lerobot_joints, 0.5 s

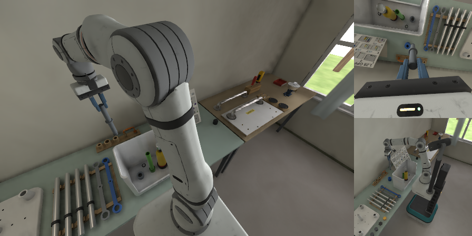R joints -19 12 92 0 76 5, 522 155 494, 0 0 -100, -23 97 0, 20. Torso joints 534. Base. Head -32 45. Camera -7 107 848, 60 -37 -71, -53 -85 0
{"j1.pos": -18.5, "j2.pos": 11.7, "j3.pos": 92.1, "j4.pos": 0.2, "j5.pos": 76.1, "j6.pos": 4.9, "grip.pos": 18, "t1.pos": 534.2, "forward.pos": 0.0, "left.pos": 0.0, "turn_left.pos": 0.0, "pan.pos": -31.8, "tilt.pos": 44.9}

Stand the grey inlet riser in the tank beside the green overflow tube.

{"j1.pos": -21.1, "j2.pos": -3.2, "j3.pos": 112.2, "j4.pos": 0.1, "j5.pos": 71.0, "j6.pos": 2.8, "grip.pos": 0, "t1.pos": 534.2, "forward.pos": 0.0, "left.pos": 0.0, "turn_left.pos": 0.0, "pan.pos": -31.7, "tilt.pos": 44.9}
